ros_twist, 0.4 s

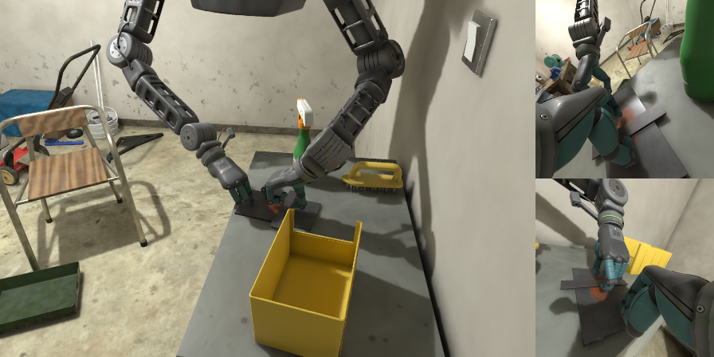R 306 240 17, -13 40 -91, 45 84 30, 0, tips 21 44 81, 17 46 124, 6 44 74, -10 40 66. L 264 317 13, -1 -1 -100, -24 97 -1, 26, tips 17 -19 107, 16 -75 108, 6 -44 74, -10 -40 66. Base. Camera 900 729 595, -68 -49 -55, -58 81 -2

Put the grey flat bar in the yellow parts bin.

right_twist: {linear: {x: 0.000, y: 0.000, z: 0.000}, angular: {x: 0.00, y: 0.00, z: 0.00}}
right_gripper: {position: 0.000}
right_thumb: {thumb_x: 0.000, thumb_y: 0.000, thumb_z: 0.000}
right_index: {index_x: 0.000, index_y: 0.006, index_z: 0.000}
right_middle: {middle_x: 0.000, middle_y: 0.000, middle_z: 0.000}
right_ring: {ring_x: 0.000, ring_y: 0.000, ring_z: 0.000}
left_twist: {linear: {x: 0.001, y: 0.000, z: -0.020}, angular: {x: 0.00, y: 0.00, z: 0.00}}
left_gripper: {position: 0.026}
left_thumb: {thumb_x: 0.000, thumb_y: 0.000, thumb_z: 0.000}
left_index: {index_x: 0.000, index_y: 0.000, index_z: 0.000}
left_middle: {middle_x: 0.000, middle_y: 0.000, middle_z: 0.000}
left_ring: {ring_x: 0.000, ring_y: 0.000, ring_z: 0.000}
cmd_vel: {linear: {x: 0.000, y: 0.000}, angular: {z: 0.000}}
